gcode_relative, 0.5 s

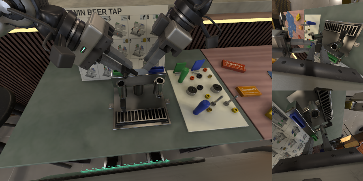R 360 -70 212, 1 50 -86, -98 18 10, 30. L 336 0 223, -1 -71 -70, 10 70 -71, 17. Base. Head -6 55. Camera 111 -7 427, 57 -6 -82, -10 -99 0

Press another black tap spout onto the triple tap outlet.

T1 G91 G1 X66.2 Y-94.9 Z-37.2 A-16.6 B8.6 C-34.8 S70.3
T2 G91 G1 X-18.1 Y-13.4 Z-21.4 A15.8 B-20.9 C-31.9 S15.4
